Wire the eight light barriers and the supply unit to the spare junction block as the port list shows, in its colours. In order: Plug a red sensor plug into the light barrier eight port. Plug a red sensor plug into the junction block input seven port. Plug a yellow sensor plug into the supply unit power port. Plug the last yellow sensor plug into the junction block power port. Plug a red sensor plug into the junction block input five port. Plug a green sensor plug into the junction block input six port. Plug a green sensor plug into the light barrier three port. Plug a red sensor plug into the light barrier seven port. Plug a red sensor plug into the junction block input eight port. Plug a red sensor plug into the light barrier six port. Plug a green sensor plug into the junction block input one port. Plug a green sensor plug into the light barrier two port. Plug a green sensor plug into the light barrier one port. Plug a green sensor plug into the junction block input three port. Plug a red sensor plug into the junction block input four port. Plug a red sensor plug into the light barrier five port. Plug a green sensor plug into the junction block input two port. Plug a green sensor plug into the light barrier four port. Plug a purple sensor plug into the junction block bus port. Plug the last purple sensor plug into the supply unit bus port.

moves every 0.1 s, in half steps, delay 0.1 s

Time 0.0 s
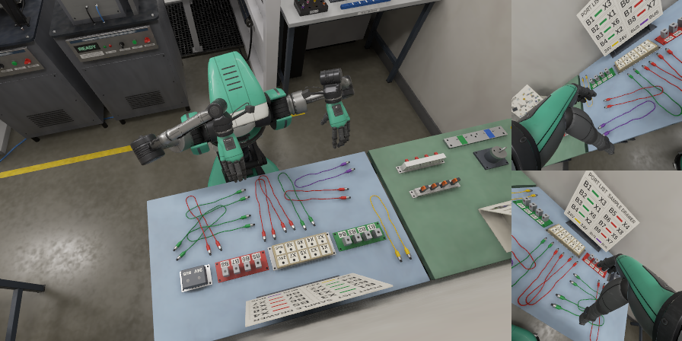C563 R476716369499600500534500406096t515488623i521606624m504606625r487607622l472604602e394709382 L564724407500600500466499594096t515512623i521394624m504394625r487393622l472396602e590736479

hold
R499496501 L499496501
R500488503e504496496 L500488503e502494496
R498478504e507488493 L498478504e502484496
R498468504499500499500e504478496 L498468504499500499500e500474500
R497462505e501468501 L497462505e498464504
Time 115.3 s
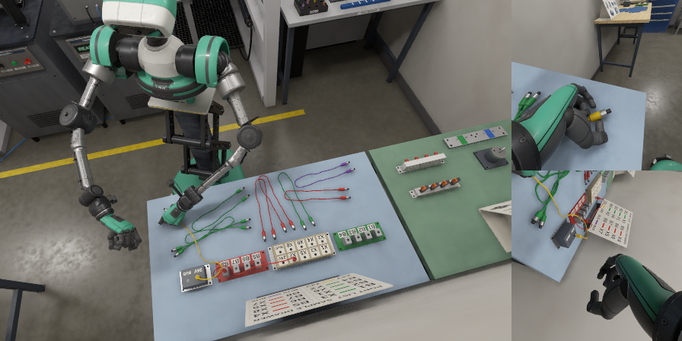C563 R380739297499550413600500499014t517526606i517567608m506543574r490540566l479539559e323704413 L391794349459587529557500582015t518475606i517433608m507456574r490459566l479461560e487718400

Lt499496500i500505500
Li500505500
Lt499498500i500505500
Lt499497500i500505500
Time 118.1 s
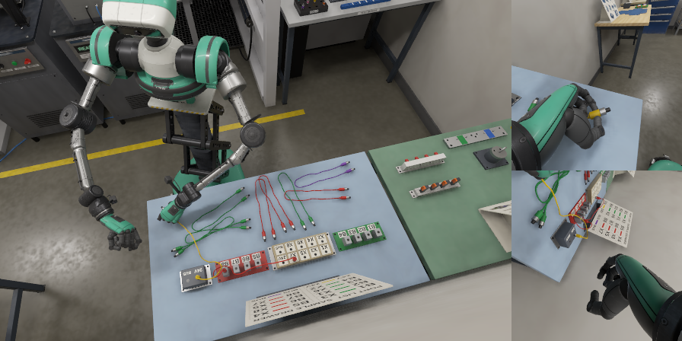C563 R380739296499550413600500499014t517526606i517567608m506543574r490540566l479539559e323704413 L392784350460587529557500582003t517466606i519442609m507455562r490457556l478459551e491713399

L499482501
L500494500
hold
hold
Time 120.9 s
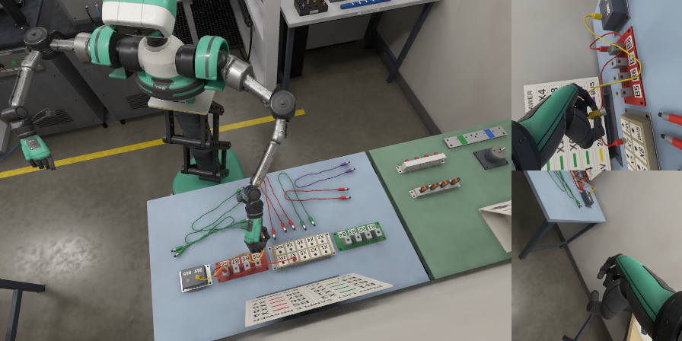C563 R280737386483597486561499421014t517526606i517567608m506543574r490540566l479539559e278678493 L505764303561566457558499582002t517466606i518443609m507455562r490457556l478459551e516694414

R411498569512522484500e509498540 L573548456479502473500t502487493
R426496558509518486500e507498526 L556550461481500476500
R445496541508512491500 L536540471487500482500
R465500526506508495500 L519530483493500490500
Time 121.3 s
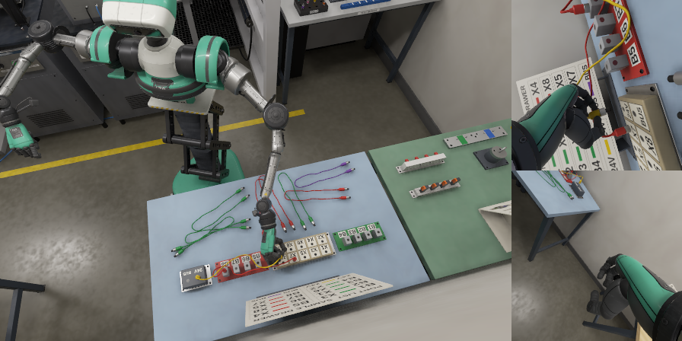C563 R264737399492599494550499414014t517526606i517567608m506543574r490540566l479539559e280677499 L519773294571549450558499581002t517466606i518443609m507455562r490457556l478459551e509704409

R484500512503504497500 L507516493496500496500
R494500505 Lt501491496i502511494
Lt501494498i502508496r500499500
hold
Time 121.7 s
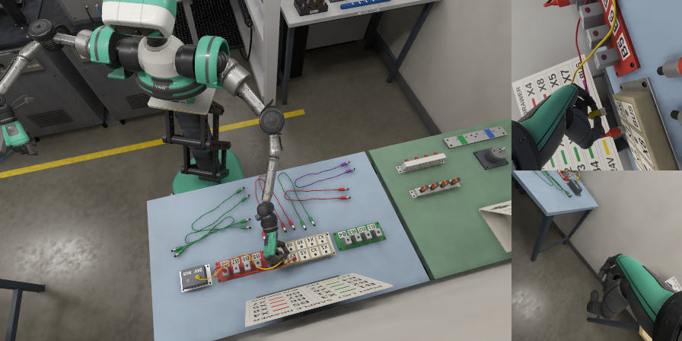C563 R262737401493600495549499413014t517526606i517567608m506543574r490540566l479539559e280677500 L520775293572547449558500582003t517466606i518443609m507455562r490457556l478459551e508706409

hold
hold
L499500499
hold
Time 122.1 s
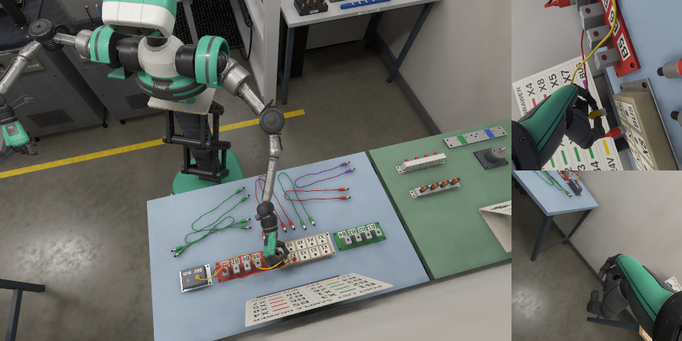C563 R262737400493600495549500413014t517526606i517567608m506543574r490540566l479539559e280677500 L520775293572547449558500582003t517467607i519443609m507455562r490457556l478459551e508706409

hold
hold
L503506500497500503500
L507512499493500504500
L507514499491500505500
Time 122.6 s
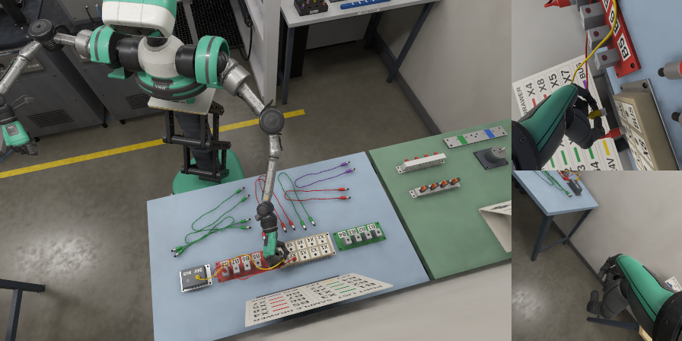C563 R262737400493600495549500413014t517526606i517567608m506543574r490540566l479539559e280677500 L520776293572547448558501581003t517467607i519443609m507455562r490457556l478459551e507708409

L506512500494500505500
L501508501496500504500
L500506500
L500506500
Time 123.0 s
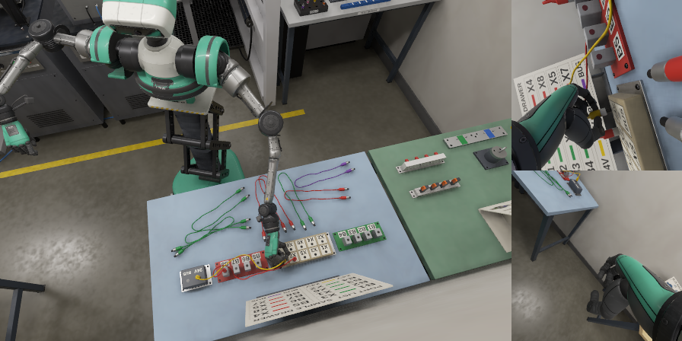C563 R262737400493600495549500413014t517526606i517567608m506543574r490540566l479539559e280677500 L521778293570547446558507581003t517467607i519443609m507455562r490457556l478459551e506710409

L501506501
L500506503
L499508501
L497512503t501493496i501509495
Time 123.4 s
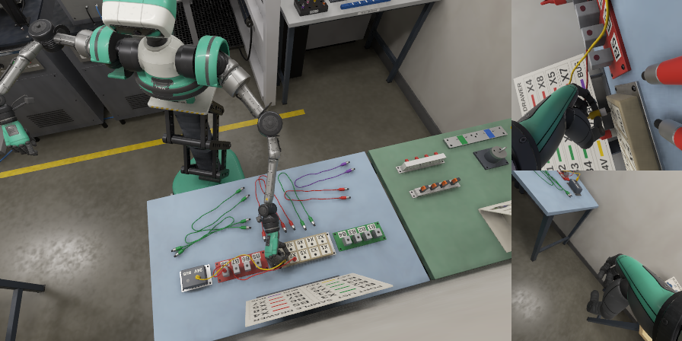C563 R262737400493600495549500413014t517526606i517567608m506543574r490540566l479539559e280677500 L521779293570547446558507581003t517467607i519442609m507455562r490457556l478459551e505711409

L497516505t501491496i501510494
Lt502490495i501512493
Lt503489495i502513493
Lt503488494i503514492
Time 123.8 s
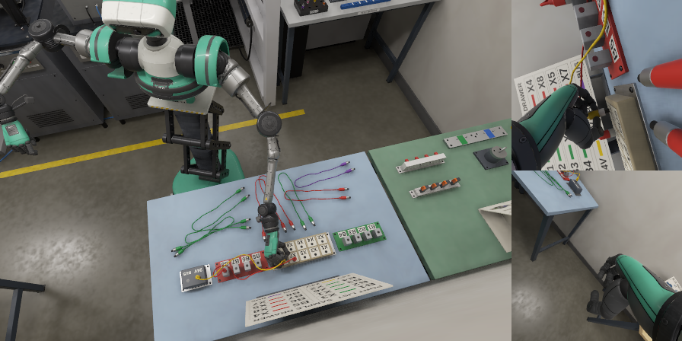C563 R262737401493600495549499413014t517526606i517567608m506543574r490540566l479539559e280677500 L520779294570546446558507581002t515466606i518442609m507455562r490457556l478459551e505712409

Lt503487493i503515491
hold
L499504501t504487494
L499498501503502497500
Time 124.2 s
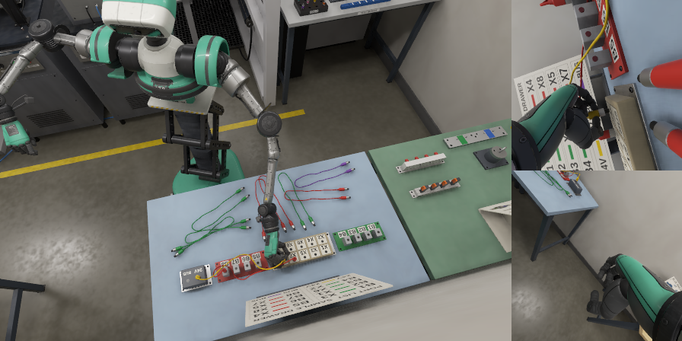C563 R262737401493600495549499413014t517526606i517567608m506543574r490540566l479539559e280677500 L520779293570546446557508581002t515465605i519442609m507455562r490457556l478459551e505712409

L499492501
L499490501503500497500
L500488500t502489494i501513492
Lt502493497i501510495
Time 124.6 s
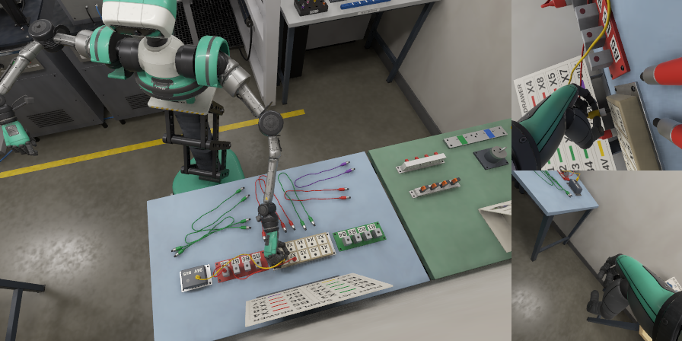C563 R262737400493600495549500413014t517526606i517567608m506543574r490540566l479539559e280677500 L520778294571546447558505581002t516466606i520443609m507455562r490457556l478459551e507710410

Lt502494498i499508496
Li496507496
Li499508495
hold
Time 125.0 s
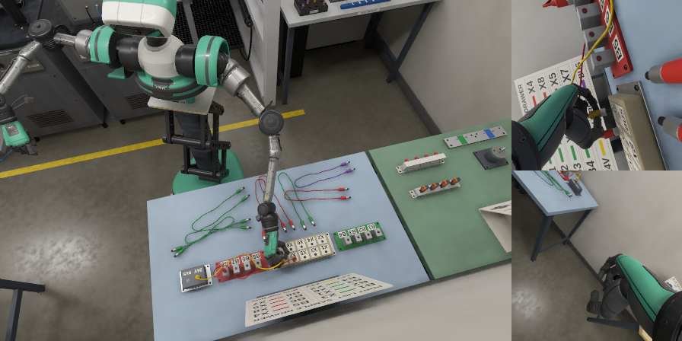C563 R262737400493600495549500413014t517526606i517567608m506543574r490540566l479539559e280677500 L520777294571546447558505581003t517466607i519442609m507455562r490457556l478459551e507710410

hold
hold
L509498492497500503500
L518498481494500505500
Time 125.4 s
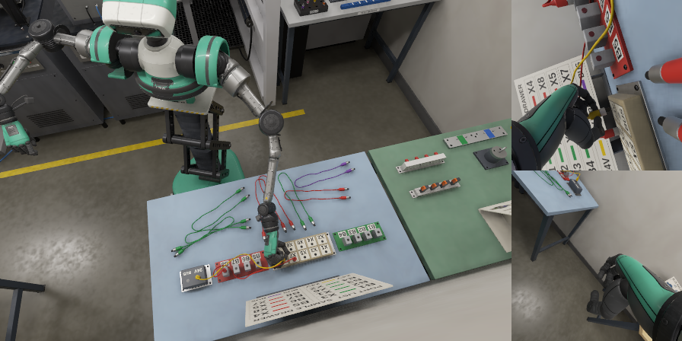C563 R262737400493600495549500413014t517526606i517567608m506543574r490540566l479539559e280677500 L520777294571546447558505581003t517467607i519442609m507455562r490457556l478459551e506710410

L518502481493500507500
L512506489494500505500
L506506497496500504500t501492496i502510495
L503506500t501493497i501509496
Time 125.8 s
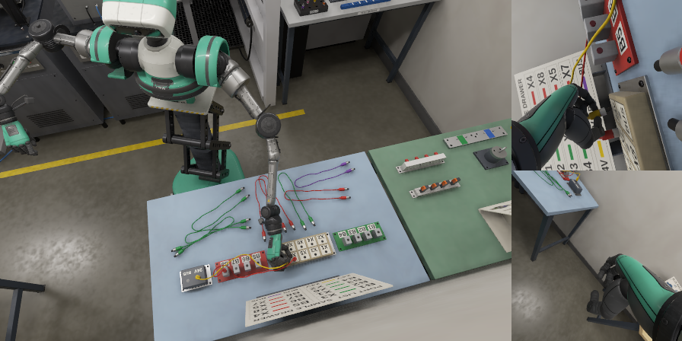C563 R262737400493600495549500413014t517526606i517567608m506543574r490540566l479539559e280677500 L523778290569547445558511581003t517467607i519442609m507455562r490457556l478459551e503713408

L500506503
L500506503
hold
L497504503t501492496i502510494
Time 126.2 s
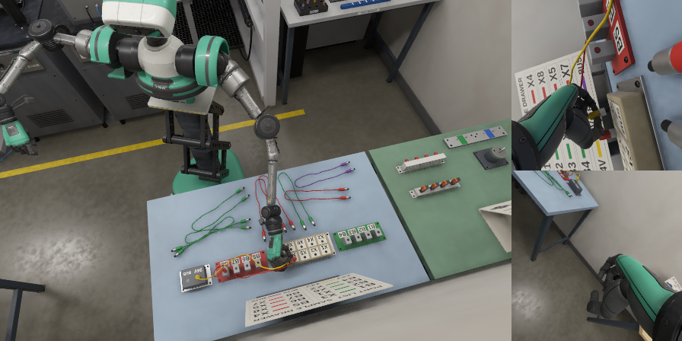C563 R262737401493600495549500413014t517526606i517567608m506543574r490540566l479539559e280677500 L523779290569547444558512581003t517467607i518442609m507455562r490457556l478459551e502714409

L494504505t502490495i503511493
L494504505t502489495i503512493
L494504505t502488494i502513492
L493506507t502487493i499514491
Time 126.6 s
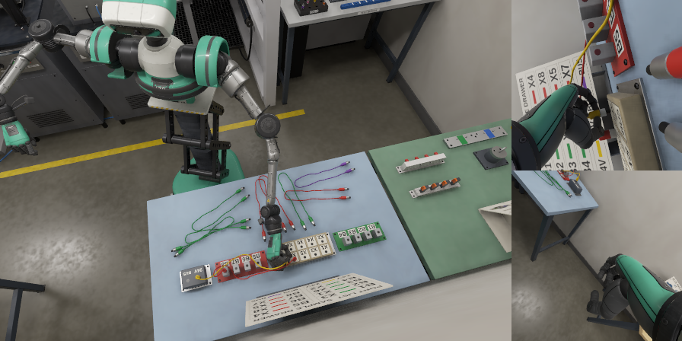C563 R262737401493600495549500413014t517526606i517567608m506543574r490540566l479539559e280677500 L522779291569546444557512581002t516466606i523443609m507455562r490456556l478459551e503714409

L494510505t503486493
L497512503i501515491
hold
hold
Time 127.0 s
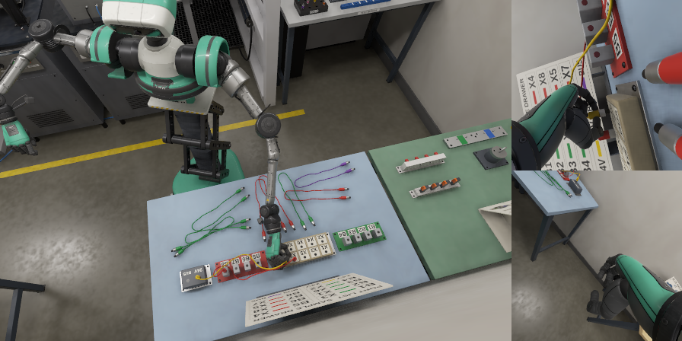C563 R262737401493600495549499413014t517526606i517567608m506543574r490540566l479539559e280677500 L522779292569546444557512581002t515466606i519443609m507455562r490456556l478459551e503714409

hold
R503498500 L499496501503498497500
R504498504 L497478503506494495500e517470495
L494448505509486492500
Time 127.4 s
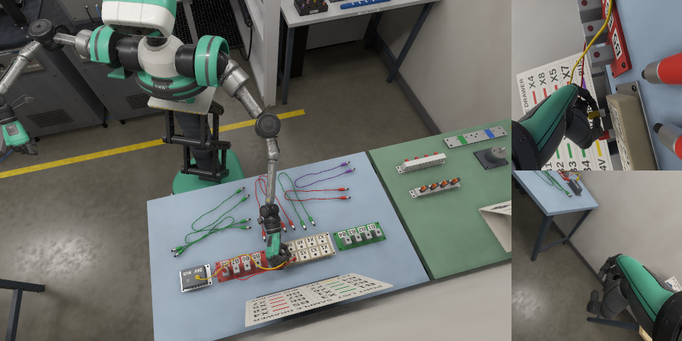C563 R262737401493600495549500413014t517526606i517567608m506543574r490540566l479539559e280676500 L521779292570547445557511582002t516466606i519443609m507455562r490456556l478459551e505712409

R500500503 L494430511512478492500t503487494i502513492
R499500499 L489442515513472494500t503486493i502515491
R496500496 L488466511510470496500
R497500494 L490504501506470497500
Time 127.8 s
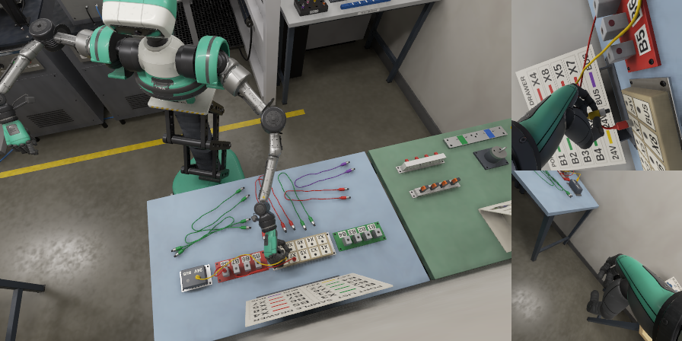C563 R263737401493600495549499413014t517526606i517567608m506543574r490540566l479539559e280677500 L521768295579547461543502590002t516466606i519443609m507455562r490456556l478459551e508704408

L495536494501474499500
L496544490500482500500
L500534492500488500500
L500518497
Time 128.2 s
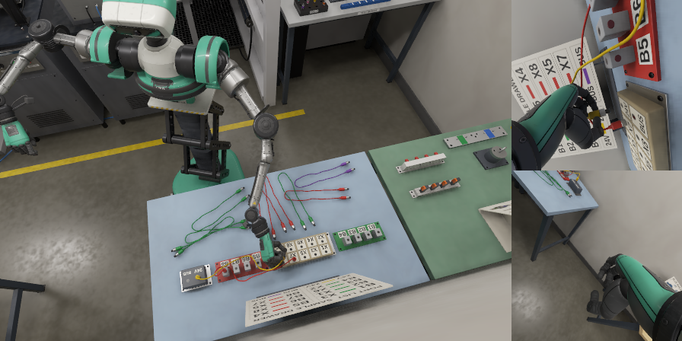C563 R262737400493600495549500413014t517526606i517567608m506543574r490540566l479539559e280677500 L520774294585547475528500596002t516466606i519443609m507455562r490456556l478459551e499709402

Lt502490495i501511494
L500500500t502494497i501508496
hold
hold
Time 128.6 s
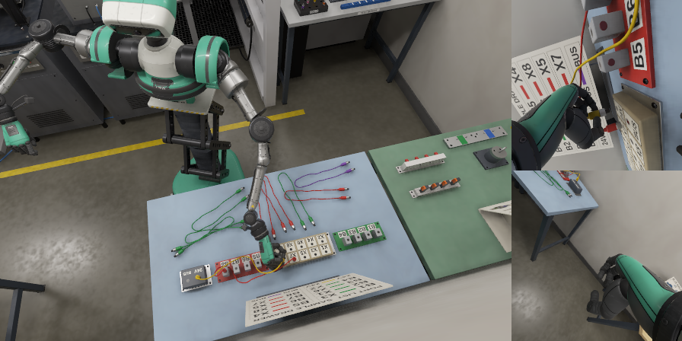C563 R262737400493600495549500413014t517526606i517567608m506543574r490540566l479539559e280677500 L520775294585547476527500596003t516466606i518443609m507455562r490456556l478459551e498710402

hold
hold
L503508503499500501500
L504516502496500501500
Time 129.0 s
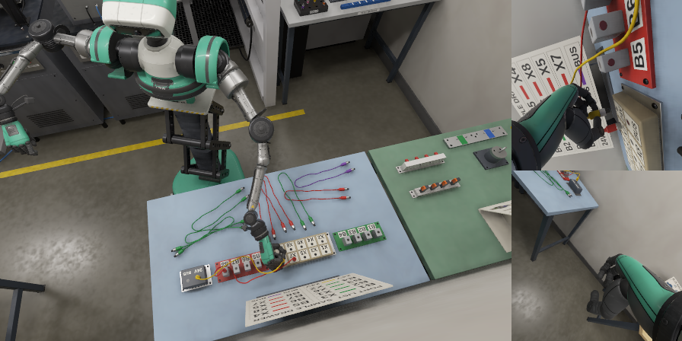C563 R262737400493600495549500413014t517526606i517567608m506543574r490540566l479539559e280677500 L520776294585547476527500596003t517466606i519442609m507455562r490456556l478459551e497710402

L504518502496500501500
R500500500 L503514500496500501500
L503510500
L501508501
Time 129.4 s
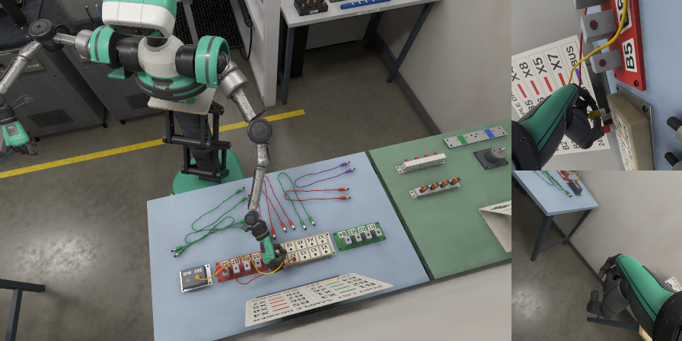C563 R262737400493600495549500413014t517526606i517567608m506543574r490540566l479539559e280677500 L521779294585547475527503596003t517466606i519442609m507455562r490456556l478459551e496712402

L501506501
L501508501
L501514501t502492496i501510494
L501516501t502491496i501511494
